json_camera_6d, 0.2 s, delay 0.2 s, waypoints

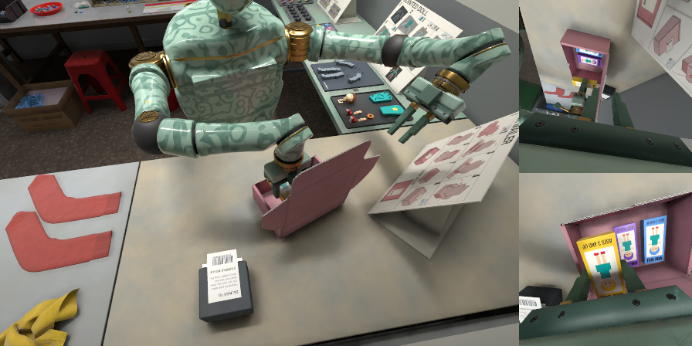R 73 45 665, 4 60 80, 87 -41 27, 51. L 338 -94 573, -54 72 44, 47 69 -55, 24. Base. Camera 681, -3 -61 -79
{"right": {"position": [0.073, 0.045, 0.665], "rotation": [-0.493, -0.684, 0.538, 0.869, -0.412, 0.273], "gripper": 0.051}, "left": {"position": [0.338, -0.094, 0.573], "rotation": [0.697, 0.090, 0.712, 0.473, 0.688, -0.550], "gripper": 0.024}, "base": [0.000, 0.000, 0.000]}

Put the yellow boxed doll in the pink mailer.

{"right": {"position": [0.074, 0.068, 0.693], "rotation": [-0.499, -0.685, 0.530, 0.866, -0.417, 0.277], "gripper": 0.049}, "left": {"position": [0.341, -0.076, 0.606], "rotation": [0.692, 0.085, 0.717, 0.479, 0.688, -0.545], "gripper": 0.024}, "base": [0.000, 0.000, 0.000]}
